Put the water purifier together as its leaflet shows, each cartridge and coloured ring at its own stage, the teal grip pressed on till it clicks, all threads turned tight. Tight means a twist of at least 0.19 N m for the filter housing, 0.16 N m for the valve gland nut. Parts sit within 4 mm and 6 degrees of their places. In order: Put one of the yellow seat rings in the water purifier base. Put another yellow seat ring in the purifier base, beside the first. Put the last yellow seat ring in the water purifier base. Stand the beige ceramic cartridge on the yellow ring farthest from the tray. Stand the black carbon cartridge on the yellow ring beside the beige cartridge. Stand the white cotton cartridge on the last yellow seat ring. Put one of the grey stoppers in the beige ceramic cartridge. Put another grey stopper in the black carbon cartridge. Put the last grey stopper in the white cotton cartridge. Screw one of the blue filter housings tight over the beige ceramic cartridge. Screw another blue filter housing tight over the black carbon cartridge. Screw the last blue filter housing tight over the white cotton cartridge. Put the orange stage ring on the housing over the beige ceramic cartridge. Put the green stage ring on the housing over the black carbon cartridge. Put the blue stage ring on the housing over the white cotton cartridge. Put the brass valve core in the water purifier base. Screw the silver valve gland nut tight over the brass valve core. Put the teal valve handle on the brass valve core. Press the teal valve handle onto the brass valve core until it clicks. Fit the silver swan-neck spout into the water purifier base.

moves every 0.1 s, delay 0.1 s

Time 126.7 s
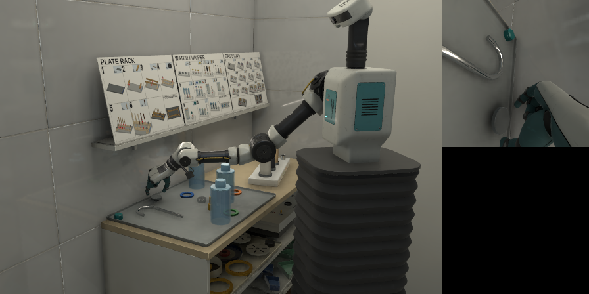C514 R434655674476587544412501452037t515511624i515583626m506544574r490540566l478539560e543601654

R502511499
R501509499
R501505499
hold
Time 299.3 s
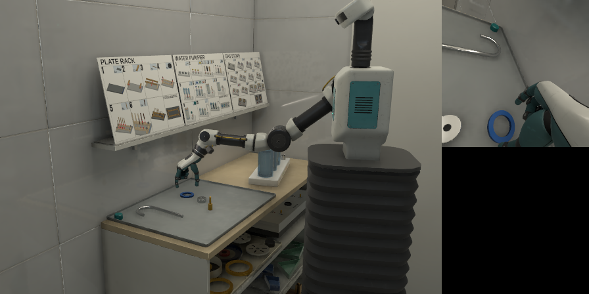C514 R465654690500600499403500475048t515504625i515589626m506544574r490541566l479539559e561595671

hold
hold
hold
R501503500
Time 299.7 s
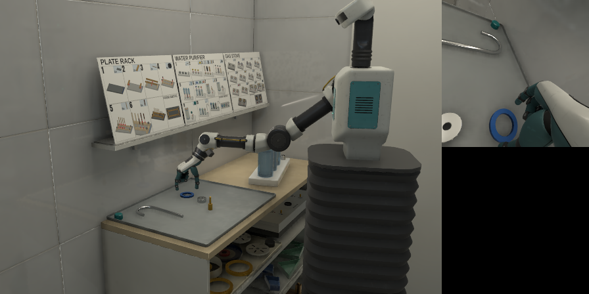C514 R464655691500600500403500475048t515504625i515589626m506544574r490541566l479539559e561595671

R501508500501500501500
R501512500
R501513499
R501512499
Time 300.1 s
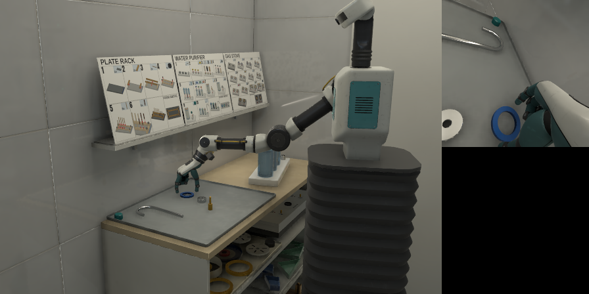C514 R464659691499600500403499475048t515504625i515589626m506544574r490541566l479539559e561595671

R501510499
R501505500
hold
R502502499t499502500
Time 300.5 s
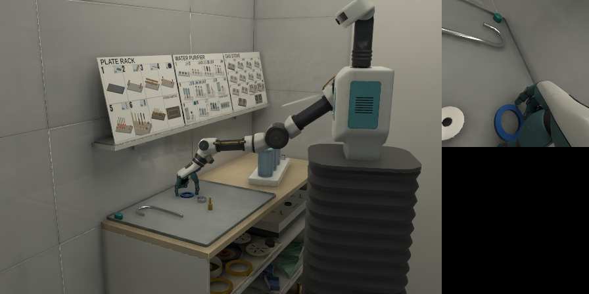C514 R464662691499600501403499475049t516503625i515589626m506544574r490541566l479539559e559593672

Rt499505500i500496500
Rt499511500i500490500
Ri500489500
Rt499511500i500489500
Rt500501500i500501500
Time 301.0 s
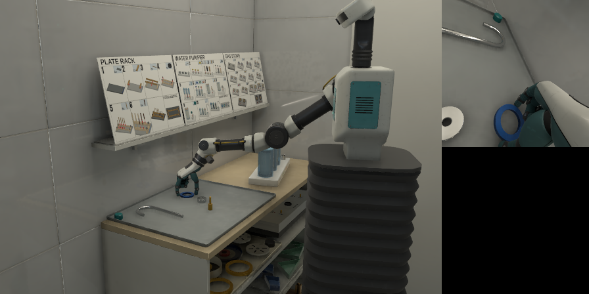C514 R464661691499600501403499475041t515507625i515582626m506544574r490541566l479539559e559593672

Rt500503500i500497500m500500499l500500499
Rt500505500i500496499m500500497r500500497l500500497
Rt500506500i500494499
Rm500500497
Rt500507500i501495500m500500497r500500497l500501498
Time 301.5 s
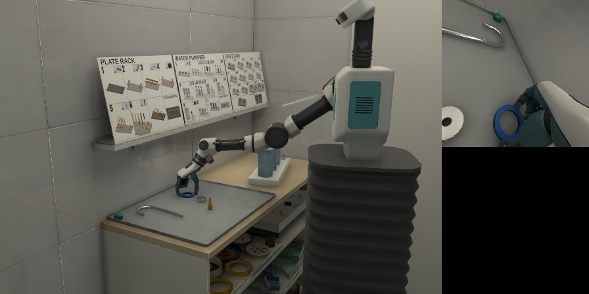C514 R464662691499600501403499475040t515507624i515580625m506544570r490541562l479540556e559592672

hold
Rm500500497r500500497l500501498
R502497498
R503488499
R508480504500496500500m500500499r499501499l500500499
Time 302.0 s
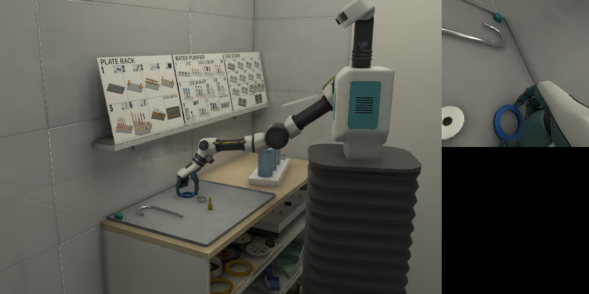C514 R464660691499600500403499475040t515508624i515580625m506544567r491541560l478541554e560594671

R518477514500490500500
R530479521500485500500
R537478525500481500500
R541474525500480500500
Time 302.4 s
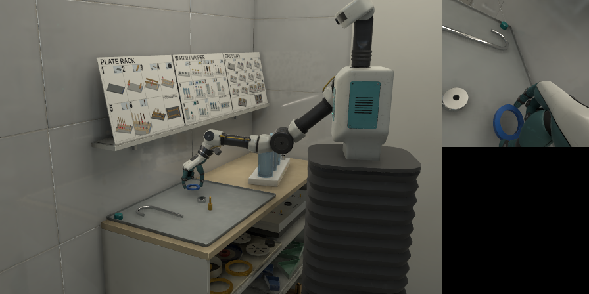C514 R474652699499600501409499459040t515508624i515581625m506544567r490541559l478541554e568600679

R542469525499480500500
R542465522499481500500
R542463521499481499500
R542462520500482499500
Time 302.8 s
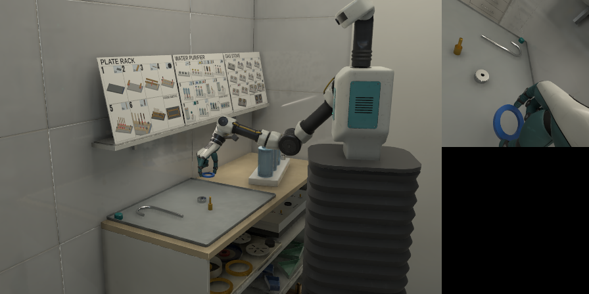C514 R490640708498600500423499436040t515508624i515581625m506544567r490541559l478541554e579603692

R542461521500482499500
R542461520500482499500
R542463520499482499500
R543464520499482499500
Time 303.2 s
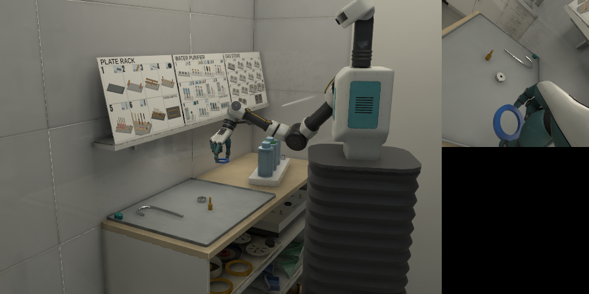C514 R507625717498600501441500419040t515508624i515581625m506544567r490541559l478541554e589599707

R545466520499482499500
R547467520500482499500
R548470520500482499500
R550473520499481499500
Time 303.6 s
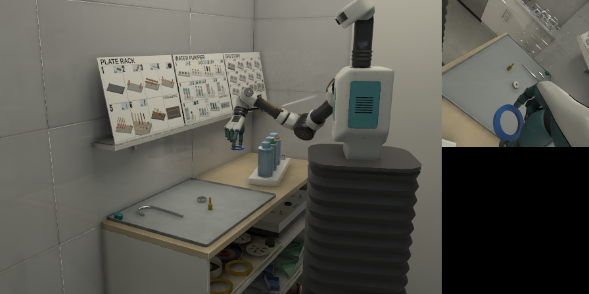C514 R524613725499600501462501407040t515508624i515581625m506544567r490541559l478541554e601590722

R551477520499481500500
R553481520499482500500
R554486520499482499500
R546492517499484499500
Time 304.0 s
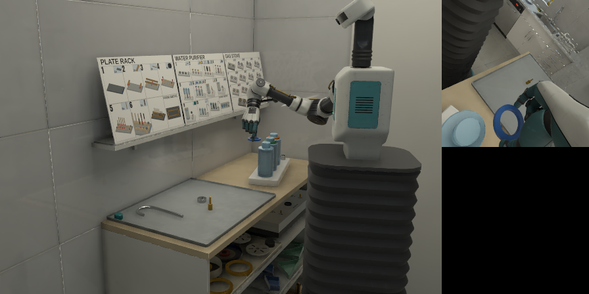C514 R545607734499600500487500401040t515508624i515581625m506544567r490541559l478541554e619573735

R535501513500488499500
R521505507500493500500
R509504503
hold
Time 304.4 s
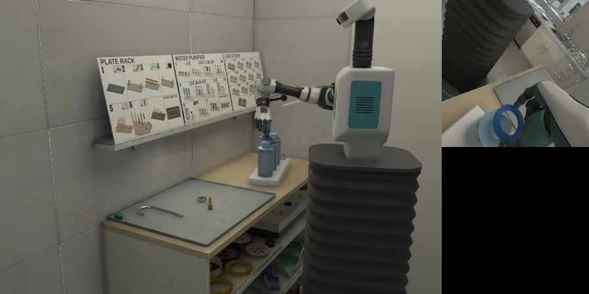C514 R555608738499600500499500400040t515508624i515581625m506544567r490541559l478541554e627562739

hold
R500498499t502506500
R501499499
R500503500500500499500
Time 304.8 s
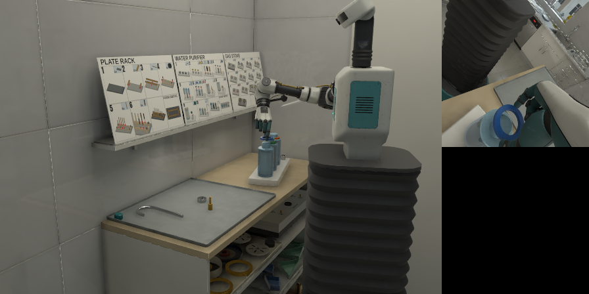C514 R555608738499600500499500400040t516508625i515581625m506544567r490541559l478541554e627563739

R499508501
R499512500
R500513500t499506500
R501513499
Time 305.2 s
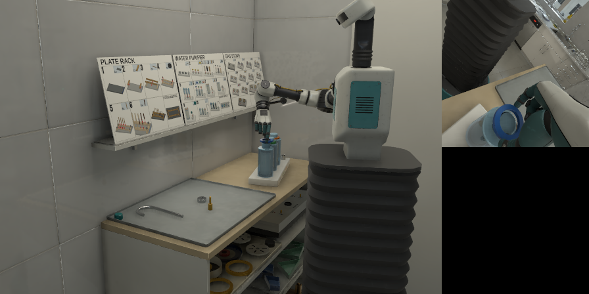C514 R555613738500600500499500400040t516508625i515581625m506544567r490541559l478541554e626567737

R500511498
R500510498
R500509499
hold
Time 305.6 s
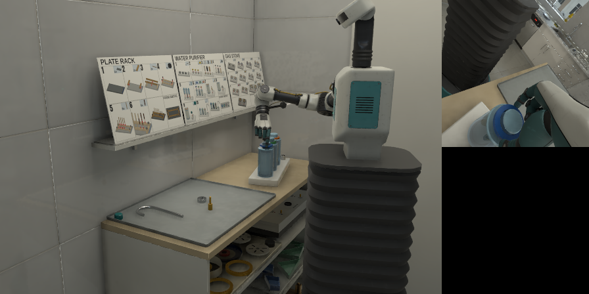C514 R555617738500600500499500400039t515508624i515581625m506544567r490541559l478541554e625571736

R501501499
hold
hold
hold
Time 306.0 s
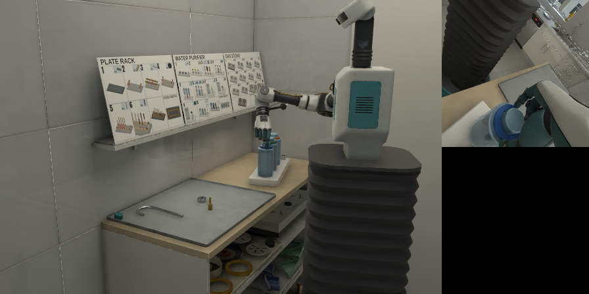C514 R555618738500600500499500400039t515508624i515581625m506544567r490541559l478541554e626571736

Rt500503500i500497500
Rt500501500i500500501
Rt500498500i500502500
Rt500495500i500504500
Rt500494500i500508499m500500502r500500502l500500501
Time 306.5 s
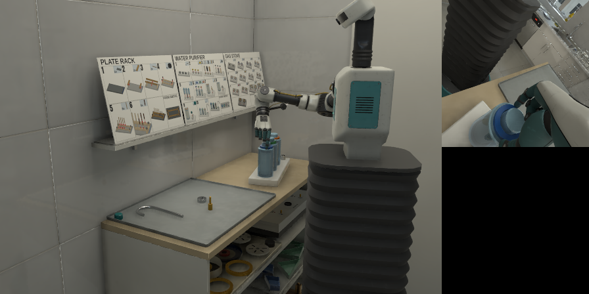C514 R555618738500600500499500400041t515507624i515583626m506544567r490541559l478541554e626571736

Rt500496500m500500505r500498503l500500502
Rt500501500i500504500m500500506r500498503l500500503
Rt500502500m500500505r500498503l500500502
R500495499r500500502l500500502
